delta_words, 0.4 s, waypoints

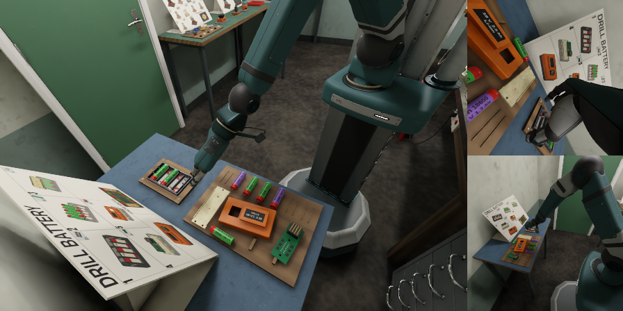R -122 455 373, -37 90 21, -54 -3 -84, 48, tips 15 3 124, 15 90 125, 6 43 74. Base. Camera 522, -6 72 69, 100 8 0

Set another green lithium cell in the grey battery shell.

R right 160 up 4 near 39 tipnear 5 ccw 1 tipright 10 open 1t500500500i500501500m500500500
